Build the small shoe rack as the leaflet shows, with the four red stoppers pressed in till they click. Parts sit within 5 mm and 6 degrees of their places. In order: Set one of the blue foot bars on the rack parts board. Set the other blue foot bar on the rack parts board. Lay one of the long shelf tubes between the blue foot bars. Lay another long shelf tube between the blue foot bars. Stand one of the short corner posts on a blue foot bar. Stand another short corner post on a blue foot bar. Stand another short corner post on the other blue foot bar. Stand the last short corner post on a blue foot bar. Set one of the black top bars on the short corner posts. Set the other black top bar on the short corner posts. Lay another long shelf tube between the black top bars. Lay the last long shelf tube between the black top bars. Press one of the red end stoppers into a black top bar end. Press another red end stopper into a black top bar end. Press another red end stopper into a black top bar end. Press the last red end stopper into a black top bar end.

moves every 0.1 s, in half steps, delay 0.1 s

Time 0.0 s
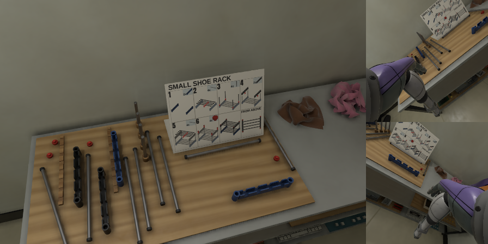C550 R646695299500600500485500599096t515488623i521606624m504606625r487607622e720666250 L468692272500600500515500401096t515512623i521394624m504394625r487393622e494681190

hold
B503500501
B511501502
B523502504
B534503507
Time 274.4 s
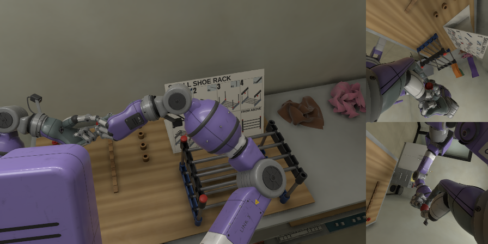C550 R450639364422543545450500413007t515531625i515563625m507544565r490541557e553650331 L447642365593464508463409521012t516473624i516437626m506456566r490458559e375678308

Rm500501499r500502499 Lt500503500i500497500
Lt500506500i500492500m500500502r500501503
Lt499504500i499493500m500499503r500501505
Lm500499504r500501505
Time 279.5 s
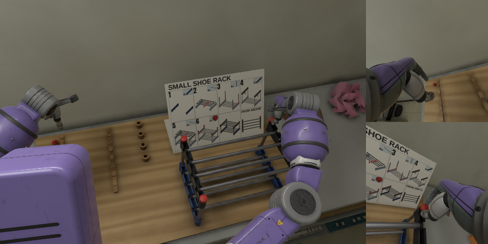C550 R588684410499600502514498599008t515532624i515564625m507545563r490544555e569649314 L398678397500600500558500418022t515479624i515427626m506456574r490460565e376647312

R500510500
R500510500
R500512500i501488497
R500514500
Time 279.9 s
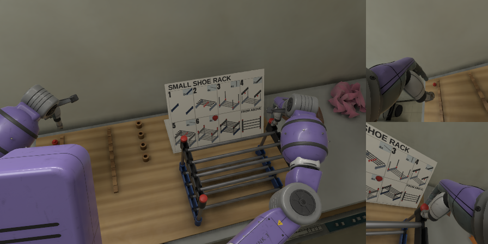C550 R588685410499600502514498599008t515532624i515564625m507545563r490544555e570650314 L398678397500600500558500418022t515479624i515427626m506456574r490460565e376647312

R502516499
hold
hold
R503506501t502511497i502490498
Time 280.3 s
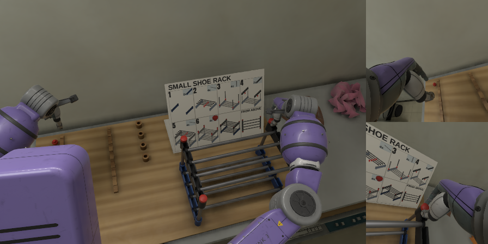C550 R588686410498600503514497599007t515533624i515565625m507545563r490544555e570650314 L397678397500600500558500418022t515479624i515427626m506456574r490460565e376647312

R503500501t501504499i501497499
R502500499t500499500i500501500
Rt500499500 L501502502
R499496498t500498500i500501500 L495510503501500497500
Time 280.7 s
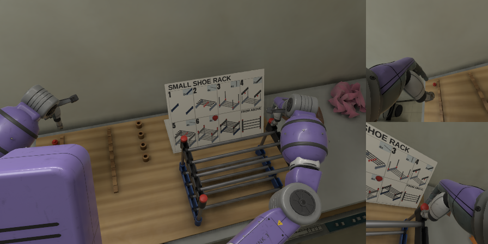C550 R588686410499600502514498599008t515532624i515566626m507545563r490544555e570650314 L398678397500600500558500418022t515479624i515427626m506456574r490460565e376647312

R495490498t500498500i500502500 L484522509503500494500
R478478498500498500500t500493500i500505500m500500502r500499502 L469544517509498488500
R459470495i500504500m500499506r500499505 L455564522515498482500
R434464493499496498500i500502500m500498507r500499505 L445580528517498477500
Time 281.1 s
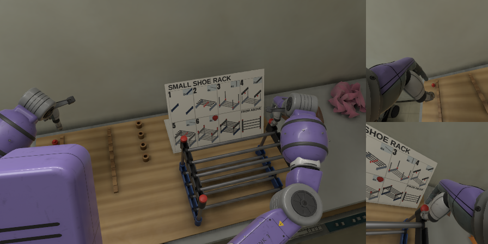C550 R586684409499600502513498599014t515528624i515569626m507545564r490543556e570650313 L395683399505600503558500419022t515479624i515427626m506456574r490460565e374650311

R419462490497494499500m499499507r500499505 L438590532519498473500
R415464490497494499500i500499500m499500505r500499505e501482493 L434598537521498472500
R426472491497496499500m500500502r500499504e500484496 L435596536522496474500
R443478493m500501502r500499503e498492501 L435598536521496472500
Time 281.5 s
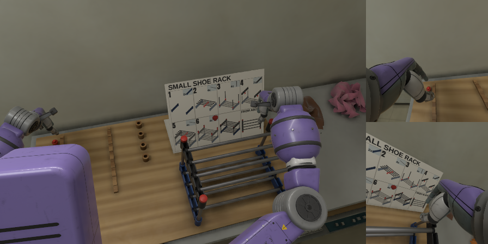C550 R571676408500600501510499599018t515524624i515571626m506543572r490541563e571648311 L383701406522596516559500419022t515479624i515427626m506456574r490460565e367664306

R466488496497498499500 L441594533519498473500
R486496499 L451582527516498480500
R496500500 L463570520513498486500
L478548514510498492500
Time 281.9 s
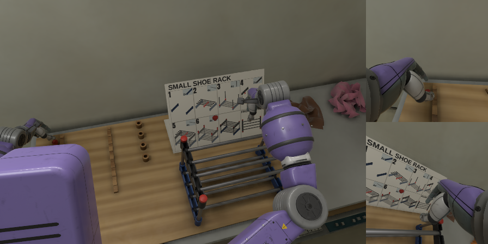C550 R562673406501600500509500600019t515524624i515571626m506544574r490541566e571647312 L371720414539588528560499420022t515479624i515427626m506456574r490460565e368675305

L490528506505498497500
L497512502
L500506500
hold
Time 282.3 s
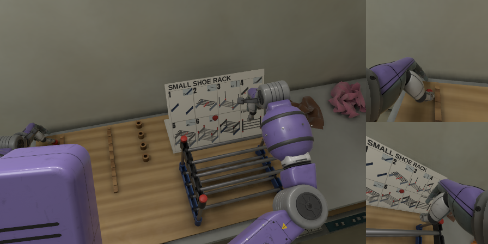C550 R562673406500600500509500600019t515524624i515571626m506544574r490541566e571647312 L368727415542585532561500421022t515479624i515427626m506456574r490460565e372679306

hold
L500508500
L501516502
L501528502
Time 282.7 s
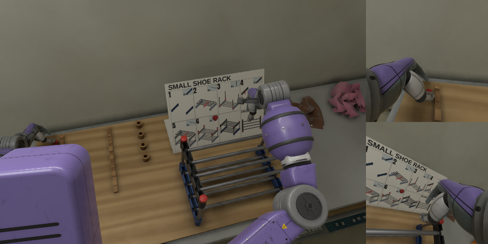C550 R562673406500600500509500600019t515524624i515571626m506544574r490541566e571647312 L368727415542585533561500421022t515479624i515427626m506456574r490460565e372679306

L501534502
L501536502
L501530502
L500522500
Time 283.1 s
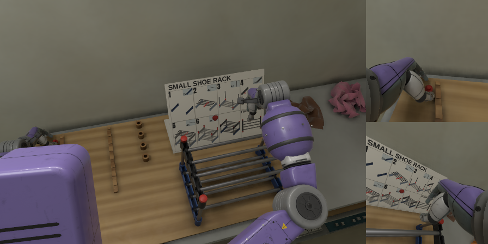C550 R562673406500600500509500600019t515524624i515571626m506544574r490541566e571647312 L369734416542585532561500421022t515479624i515427626m506456574r490460565e377681308

L500514500
L500506500
L500502500
hold
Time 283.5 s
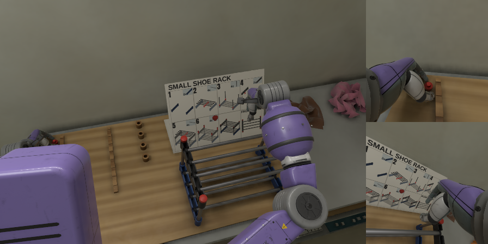C550 R562673406500600500509500600019t515524624i515571626m506544574r490541566e571647312 L369737416542585532561500421022t515479624i515427626m506456574r490460565e379682309

hold
Rt500498500i500502500 Lt500498500i500504500
Lt500495500i500506500
Li500507499
Lt499496500i500507499
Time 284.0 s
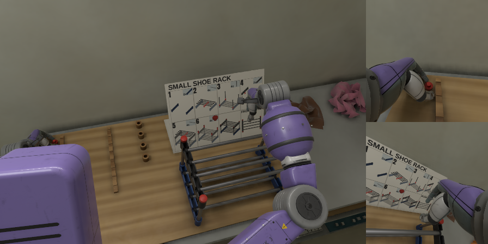C550 R562673406500600500509500600021t515522624i515572626m506544574r490541566e571647312 L369737416542585533561500421017t516476624i515431626m506456574r490460565e379682309

Lt499496500i500506500
Lt499496500
Lt499495500i500505500
Lt500498499i501503499
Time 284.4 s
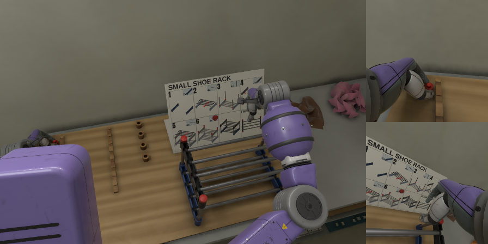C550 R562673406500600500509500600021t515522624i515572626m506544574r490541566e571647312 L369737416542585532561500421012t515473625i515437626m506456574r490460565e379682309

Lt500493498i501507498m500500499r500499499
Lt501489497i502510497m500500497r500500497
R500500500501500502500 Lt500492498i500506498r500500497
R494498497501504506500 L500494500t500494499i500504499m500500497r500500497
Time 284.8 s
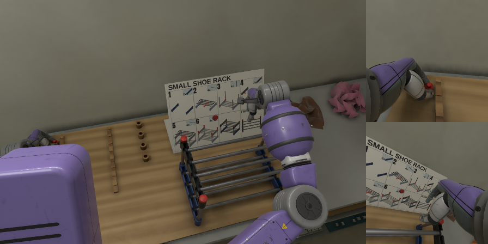C550 R562673406500600500509500600021t515522624i515572626m506544574r490541566e571647312 L369737416542585532561500421010t516473624i516438625m506456572r490460563e379682309

R484494493501510511500 L502484499499500498500m500500497r500500497
R468488483500518521500 L510466497500504496500m500500497r500499498
R455482477501528531500 L522450490498508492500t500495499m500500497
R445480471499534539500 L540436478498514485500t500494499i501506498r500499499e444486469
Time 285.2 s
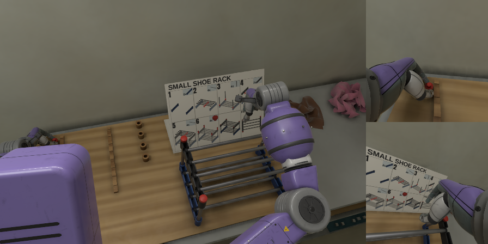C550 R557671404489599501518501598021t515522624i515572626m506544574r490541566e572647310 L370732415544584531560499420010t515472624i515438626m506456569r490459560e376681308

R439478468496536543500 L560428469499520478500t500493499i501507498m500500498r500499499
R436478467491536546500 L573424462498524471500t501492498i501508498m500500498r500499498
R435478470489536547500 L581420460498526467500t501490497i501509497m500500497r500499498
R435478470488534548500 L585418460501526465500t501489497i501510497r500499498
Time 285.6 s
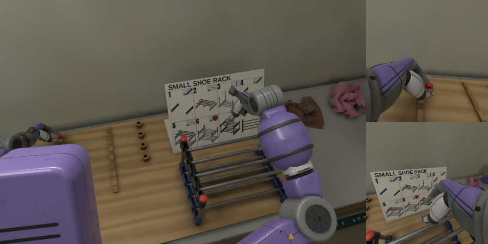C550 R543666398459591505541514590022t515522624i515572626m506544574r490541566e574648306 L384717408561576523547489412010t515472624i515438625m506456566r490458559e366679301

R436480467483532548500 L587420459501524465500t501489497i502512496m500499498r500499498
R436480467481530547500 L585420460503524464500
R434480468478528547500 L588418460505524463500e489504488
R435480470478526547500 L586422461505522463500i502511497m500500499e492506490
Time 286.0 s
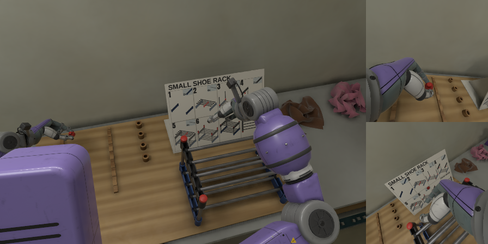C550 R528661391432573508552540575022t515522624i515572626m506544574r490541566e575648305 L403699399581558512528482406010t515472624i515438625m507455563r490457556e361680297

R432480469474524549500 L590420460506520462500
R434482468473522550500 L587422459506518462500
R434482468470520549500 L587422459508516461500
R434482468470516549500e502500495 L588422460508516461500
